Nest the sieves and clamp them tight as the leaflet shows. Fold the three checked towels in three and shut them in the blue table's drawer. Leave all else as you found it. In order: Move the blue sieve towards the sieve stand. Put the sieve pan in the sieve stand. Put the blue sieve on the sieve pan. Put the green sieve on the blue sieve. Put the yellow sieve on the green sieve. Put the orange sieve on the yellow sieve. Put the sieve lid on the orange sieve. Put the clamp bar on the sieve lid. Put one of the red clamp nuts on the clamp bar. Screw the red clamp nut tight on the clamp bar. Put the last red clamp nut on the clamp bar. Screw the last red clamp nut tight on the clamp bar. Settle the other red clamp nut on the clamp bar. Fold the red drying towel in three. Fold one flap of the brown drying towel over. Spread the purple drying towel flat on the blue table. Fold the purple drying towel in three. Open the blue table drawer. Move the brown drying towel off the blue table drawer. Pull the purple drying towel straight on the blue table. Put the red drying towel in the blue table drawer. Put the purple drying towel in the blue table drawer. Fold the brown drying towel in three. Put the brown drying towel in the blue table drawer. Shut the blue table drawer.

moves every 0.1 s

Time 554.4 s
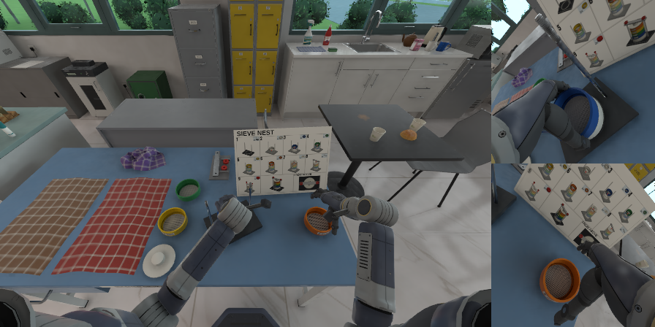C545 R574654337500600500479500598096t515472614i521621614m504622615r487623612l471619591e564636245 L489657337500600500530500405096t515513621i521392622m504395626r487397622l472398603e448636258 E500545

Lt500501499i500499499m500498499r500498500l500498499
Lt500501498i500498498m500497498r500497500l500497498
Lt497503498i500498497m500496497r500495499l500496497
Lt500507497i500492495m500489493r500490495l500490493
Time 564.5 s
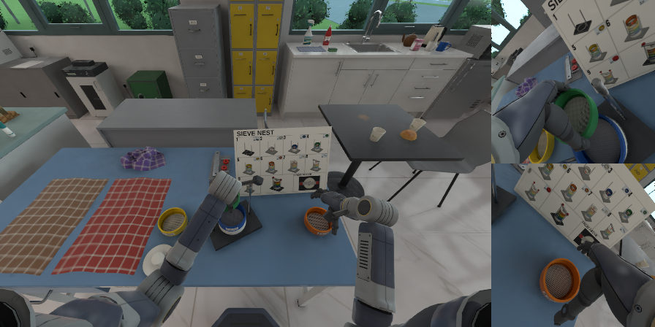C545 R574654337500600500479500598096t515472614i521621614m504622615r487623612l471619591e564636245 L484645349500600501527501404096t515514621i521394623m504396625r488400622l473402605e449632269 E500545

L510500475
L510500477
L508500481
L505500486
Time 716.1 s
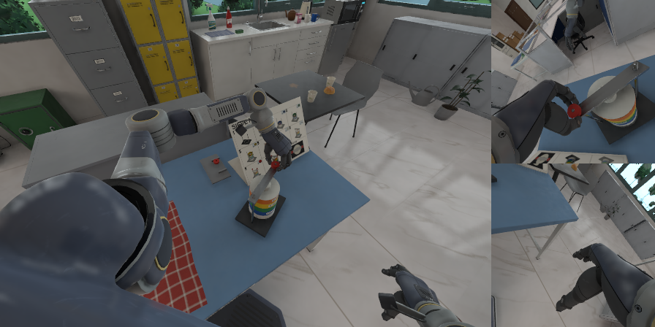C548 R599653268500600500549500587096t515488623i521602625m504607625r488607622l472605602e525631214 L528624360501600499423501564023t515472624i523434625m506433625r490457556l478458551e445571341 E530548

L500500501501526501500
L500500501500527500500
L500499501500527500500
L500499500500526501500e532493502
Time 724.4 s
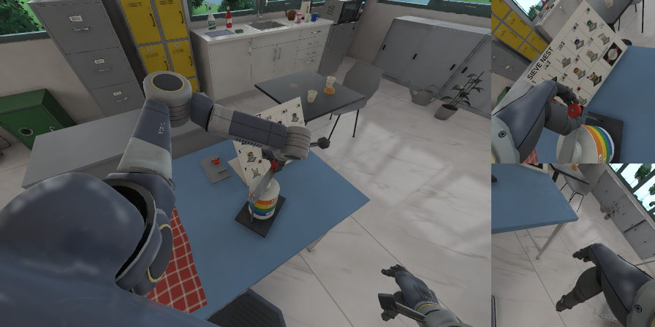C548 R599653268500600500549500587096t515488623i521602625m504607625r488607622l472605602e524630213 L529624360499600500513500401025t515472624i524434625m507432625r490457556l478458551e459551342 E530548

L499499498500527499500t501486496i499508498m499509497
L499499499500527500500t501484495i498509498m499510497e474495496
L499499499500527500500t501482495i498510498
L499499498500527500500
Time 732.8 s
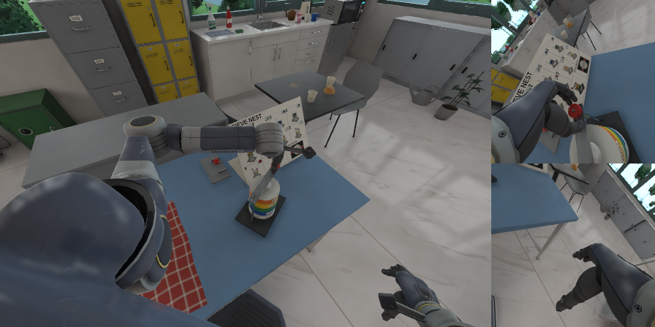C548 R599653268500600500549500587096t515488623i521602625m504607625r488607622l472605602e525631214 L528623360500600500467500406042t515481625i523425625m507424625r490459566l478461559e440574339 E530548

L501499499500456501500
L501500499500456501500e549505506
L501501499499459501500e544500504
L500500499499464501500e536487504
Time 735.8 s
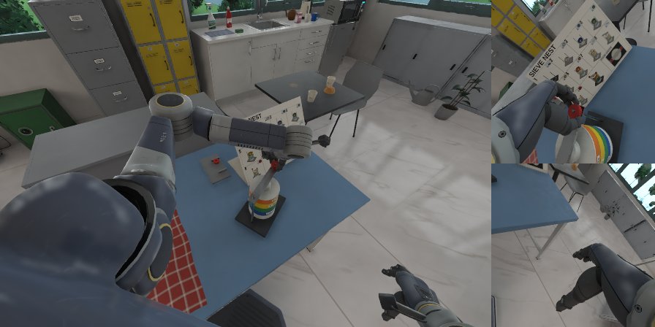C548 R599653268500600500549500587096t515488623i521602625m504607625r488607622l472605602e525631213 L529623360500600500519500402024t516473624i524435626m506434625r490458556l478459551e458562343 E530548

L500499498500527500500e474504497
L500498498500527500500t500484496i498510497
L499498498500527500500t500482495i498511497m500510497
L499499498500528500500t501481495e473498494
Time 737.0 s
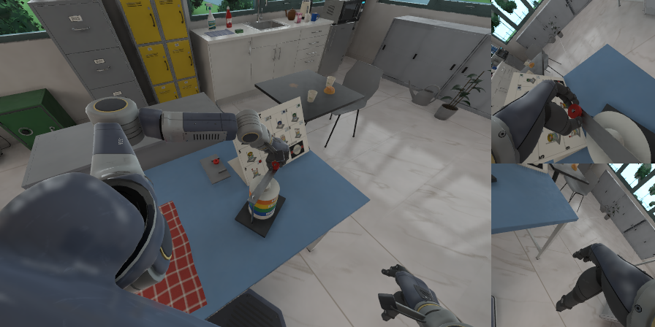C548 R599653268500600500549500587096t515488623i521602625m504607625r488607622l472605602e524630213 L528624359499600500417499445024t515473624i524435625m506433626r489457556l478459551e429561335 E530548

L499498499500521499500t500485496i498510497m500509497
L498498499500516500500t500484496
L499499499500510500500e500503500
L499498499500505500500
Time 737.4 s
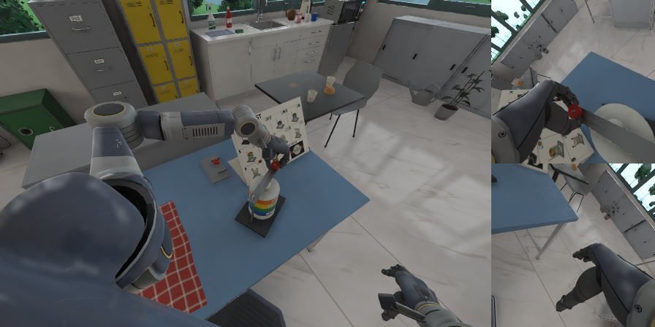C548 R599653268500600500549500587096t515488623i521602625m504607625r488607622l472605602e525630213 L528624359500600500405500468024t515473624i524435625m506434626r489457556l478459551e427563335 E530548

Lt500485496
hold
Lt499486496m500508497
Lt499487497i499509498
L499499499500502500500
L499499499500505500500
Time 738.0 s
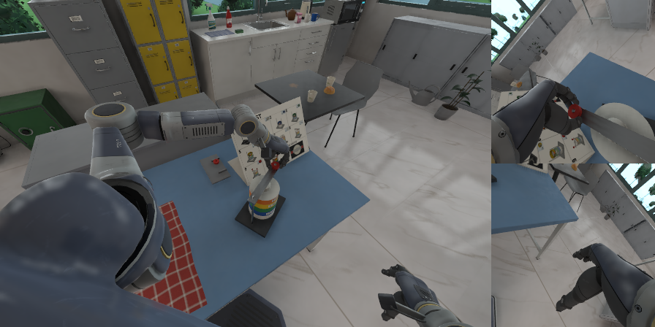C548 R599653268500600500549500587096t515488623i521602625m504607625r488607622l472605602e524630213 L528624359500600500405500470024t515473624i524435626m506433626r489457556l478459551e427564335 E530548

L499499499500510500500t499488497
L499499499500516500500t499490497i498508498m500507498
L498499500499521500500m501506498
L498499500500525500500t499491498
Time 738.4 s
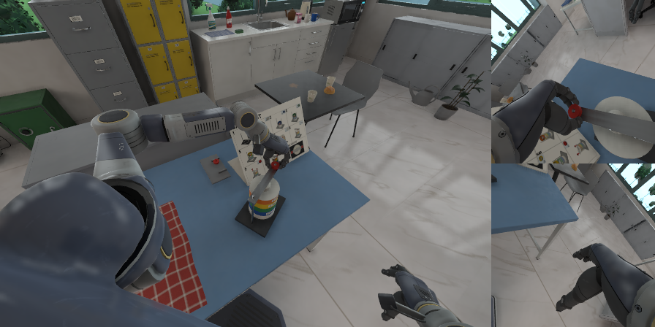C548 R599653268500600500549500587096t515488623i521602625m504607625r488607622l472605602e524630213 L528624360500600500401500487024t515473624i524434626m506433626r489457556l478459551e428569335 E530548

L499499500500526500500e514511505
L499499500500526501500t499490497
L498499500500526501500
L498499500500526500500
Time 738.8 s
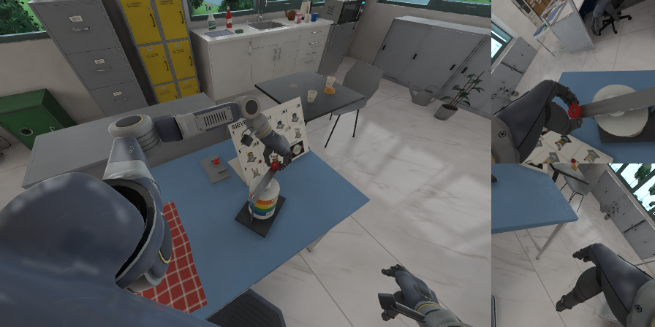C548 R599653268500600500549500587096t515488623i521602625m504607625r488607622l472605602e524630213 L528624360500600500405500530025t515473624i524434626m507433626r489457556l478459551e435573337 E530548

L499499500500526500500t499489497i499509497m499508497e524502508
L499499500500527500500t499487497i499510497
L499499501500527500500t500485496m500509497
L499499501501526500500t500484496i498510497e527494507
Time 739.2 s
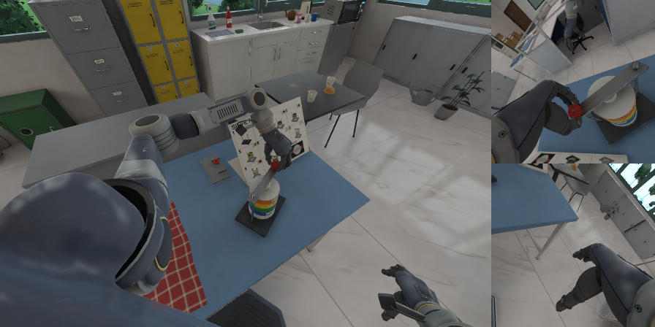C548 R599653268500600500549500587096t515488623i521602625m504607625r488607622l472605602e525630213 L528624360500600499424501565024t515473624i524435626m506433626r489457556l478459551e445574340 E530548

L499499500501526501500
L499499501500526501500t500485496
L499499501500524500500t500486496
L499499500501521500500t499487497
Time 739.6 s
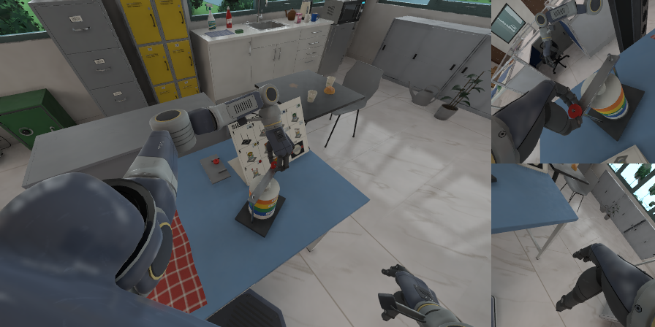C548 R599653268500600500549500587096t515488623i521602625m504607625r488607622l472605602e524630213 L528624360501600499453501588024t515473624i524435626m507433626r489457556l478459551e456572342 E530548

L499499500501515501500t499488497i498510497
L500499500500509501500m500508497
L500499501500505501500t500488497i498509497
hold
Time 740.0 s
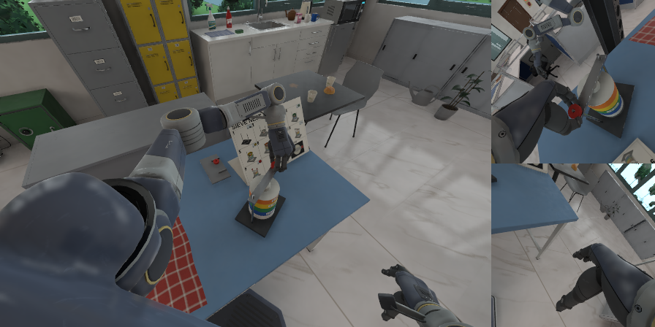C548 R599653268500600500549500587096t515488623i521602625m504607625r488607622l472605602e524630213 L528624360500600499468501595024t515473624i524435626m507433626r489457556l478459551e462571343 E530548

L499499500501500500500
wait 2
Lt500489497i499508498m500507497
Lt500495499i499504499m500503499
Lt500501500i500499500m500499500
Lt500502500i500498500m500498500
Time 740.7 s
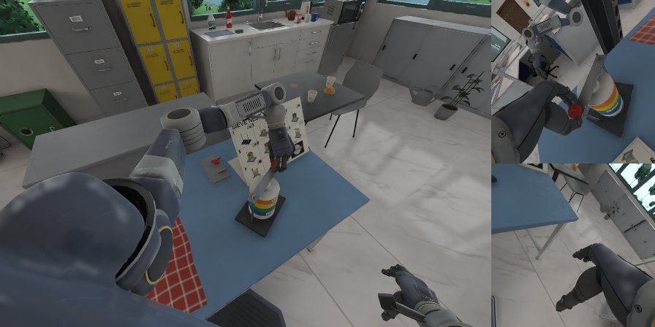C548 R599653268500600500549500587096t515488623i521602625m504607625r488607622l472605602e524631213 L528624360500600499469501595026t515474624i524433626m507432626r489457556l478459551e462571343 E530548

Lt500503500i500497500m500497500
Lt500504500i500497500m500497500
Lt500507500i499492499m500493499r500501504l500500502
Lm500495499l500501503
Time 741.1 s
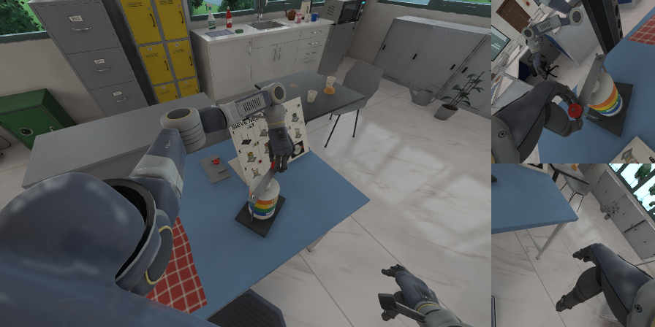C548 R599653268500600500549500587096t515488623i521602625m504607625r488607622l472605602e524630213 L528624360500600500468500595036t515478624i524428626m507427626r490458557l478459551e462571342 E530548

Li500496500r501503504l501502506
Lr500501505
Li500501500m500501500r500501505l500500503
Lr500499503l500500502
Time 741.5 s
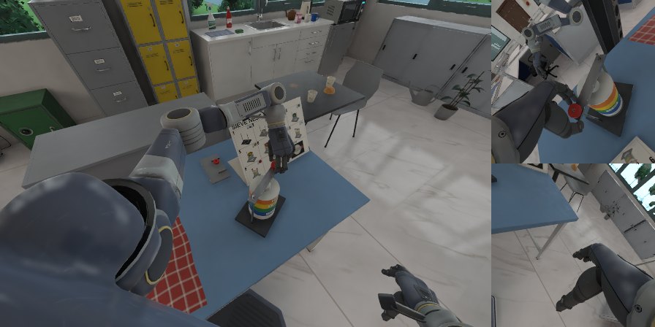C548 R599653268500600500549500587096t515488623i521602625m504607625r488607622l472605602e524630213 L528624360500600500468500595043t515482624i524424625m507424625r490460563l478461557e462571342 E530548

Lr500500502
Lr500500502l501500501
Ll501500501
hold
L500499499500496500500e497498500
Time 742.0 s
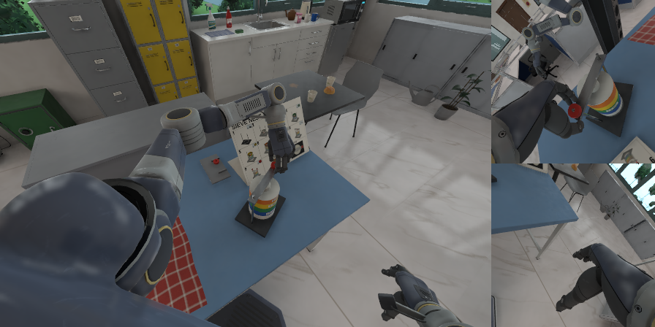C548 R599653268500600500549500587096t515488623i521602625m504607625r488607622l472605602e524630213 L528624360500600500468500595042t515482624i524425625m507425625r490460566l479461559e462571342 E530548

L500499499500491500500e491497500
L499499499500482500500
L499500498500472500500
L499500498500463500500
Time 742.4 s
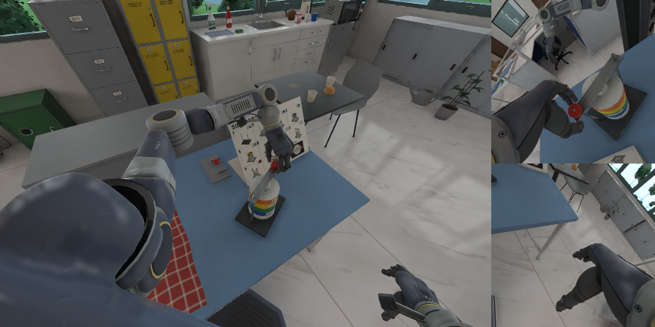C548 R599653268500600500549500587096t515488623i521602625m504607625r488607622l472605602e524630213 L528624360500600500439500579042t515482624i524425625m507425625r490460566l479461559e453572342 E530548

L499499498500458500500e456505491
L499499498500456500500
L500499498500455500500e461497488
L501499497500455500500
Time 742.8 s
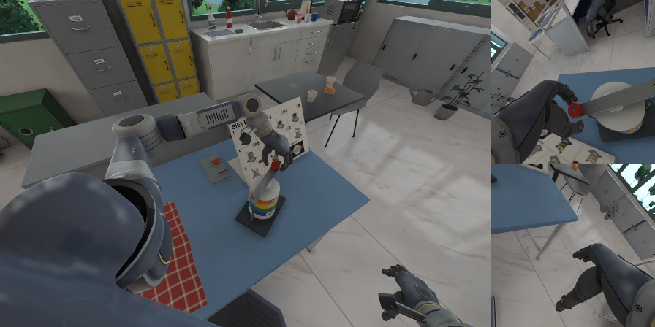C548 R599653268500600500549500587096t515488623i521602625m504607625r488607622l472605602e525631213 L528624360499600500405499532042t515482624i524425625m507425625r490460566l479461559e436573337 E530548

L501499498500456500500e475481492
L501499498500459500500
L501499498500463499500e493478498
L501499498500465499500
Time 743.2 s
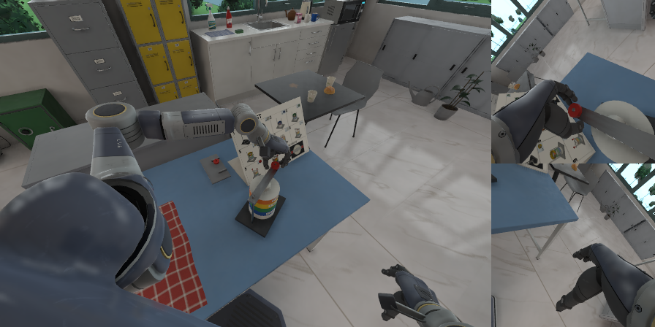C548 R599653268500600500549500587096t515488623i521602625m504607625r488607622l472605602e525630213 L528624360500600499406499466042t515482624i524425625m507425625r490460566l479461559e428564335 E530548

L501499498500465500500
L501499498500465500500
L502499498500462500500
L502499500500458500500
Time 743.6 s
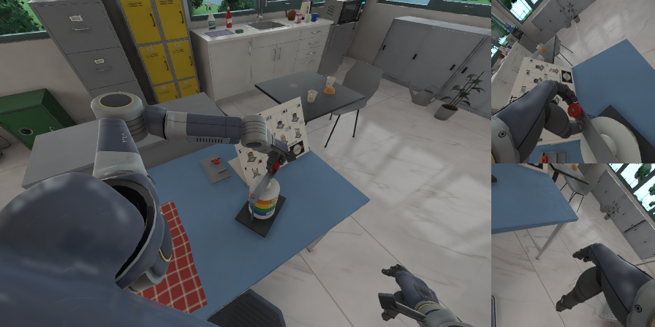C548 R599653268500600500549500587096t515488623i521602625m504607625r488607622l472605602e525631213 L528624359500600499432499427042t515482624i524425625m507425625r490460566l479461559e432559337 E530548

L502499500501455500500
L501499499501454500500e543504513
L501499499500454501500
L501499500500454501500e548506508
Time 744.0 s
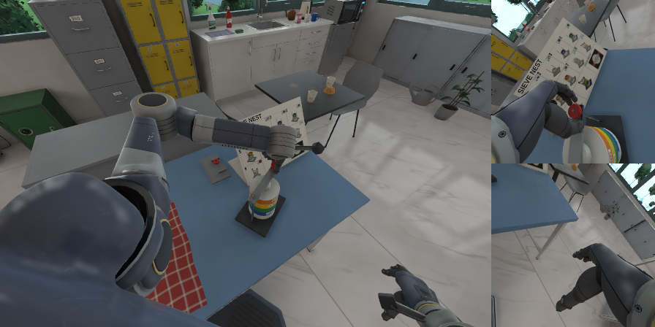C548 R599653268500600500549500587096t515488623i521602625m504607625r488607622l472605602e525631213 L529624360500600500500500400042t515482624i524425625m507425625r490460566l479461559e448562342 E530548

L501500499500457501500
L500500499500461501500
L499500499499470501500e528502500
L499500499500480500500e518491500
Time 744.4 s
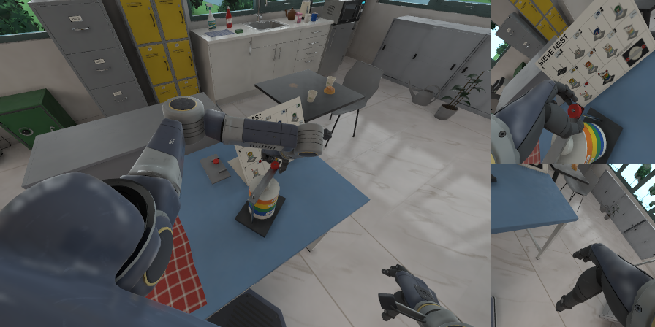C548 R599653268500600500549500587096t515488623i521602625m504607625r488607622l472605602e524631213 L529624360500600500550500413042t515482624i524425625m507425625r490460566l479461559e464565343 E530548

Re501500500 L499499499500489500500
hold
hold
hold
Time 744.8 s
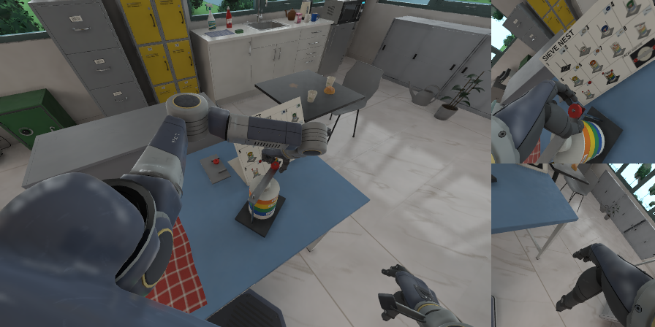C548 R599653268500600500549500587096t515488623i521602625m504607625r488607622l472605602e525630213 L529624360500600499555500417042t515482624i524425625m507425625r490460566l479461559e467563343 E530548

hold
Lt500492500i500508500m500508500
Lt500498500i500501500m500501500
Lt500491499i500503500m499503500r500500498l500500499
Lt500496500i500504500m500505500r500500499l500501500
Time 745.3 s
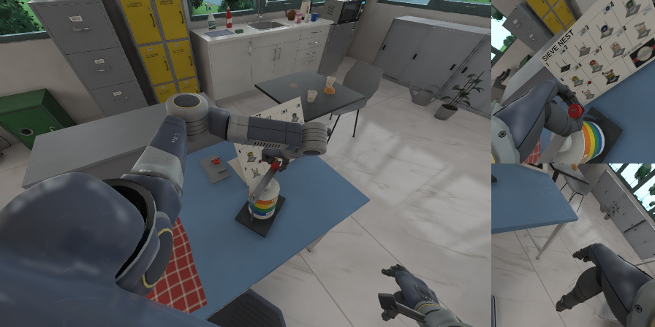C548 R599653268500600500549500587096t515488623i521602625m504607625r488607622l472605602e524630213 L529624360500600499555500417034t515477624i524428625m506428625r490460566l479461559e467563343 E530548

Li500504500m500504500r500500501
Lt500498500i500504500m500505500r500500501l500500501
Lt500499500i500501500m500501500
Lt500492498i499504499m500504498r500500498l500499499
Lt501484496i499507498m500508497r500500497l501500497
